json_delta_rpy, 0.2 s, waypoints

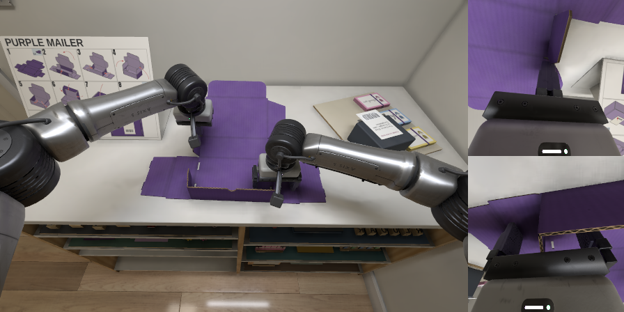R 540 -105 15, 0 0 -100, -1 100 0, 94. L 690 112 79, 23 -1 -97, 5 100 0, 0. Base. Head 1 52. Camera 236 1 524, 62 1 -79, 2 -100 0

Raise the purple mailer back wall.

{"right": {"position": {"x": -0.6, "y": -0.8, "z": -15.8}, "rotation": {"roll": 0.0, "pitch": -0.1, "yaw": -1.1}}, "left": {"position": {"x": -21.2, "y": 1.6, "z": 4.2}, "rotation": {"roll": 0.4, "pitch": 4.0, "yaw": 0.0}}, "head": {"pan": 0.1, "tilt": -0.1}}
